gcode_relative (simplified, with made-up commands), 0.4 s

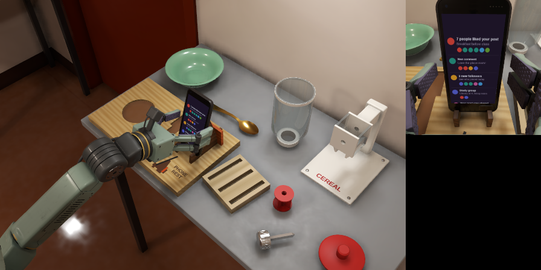R 740 166 111, 93 -16 -33, -17 -99 0, 96. Base. Camera 209 -290 853, 52 42 -74, 58 -81 -5

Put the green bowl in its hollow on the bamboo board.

G91 G1 X-38.1 Y7.2 Z13.4
